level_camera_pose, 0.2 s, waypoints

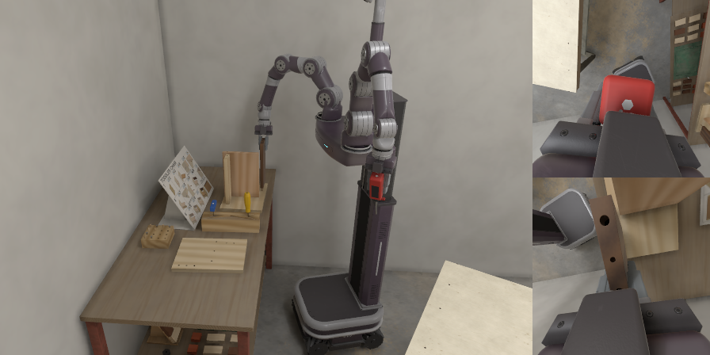R -17 897 2126, -3 96 -26, -99 0 11, 22. L 397 713 1324, 0 100 -1, -87 0 49, 46. Base. Camera 1908, 0 45 89, 100 0 0
R496724781497596474401500511022 L599678581500600499413500549046 B500500500

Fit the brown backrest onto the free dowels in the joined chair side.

R496725781497596474401500511000 L599678581499600499413500549036 B500500499
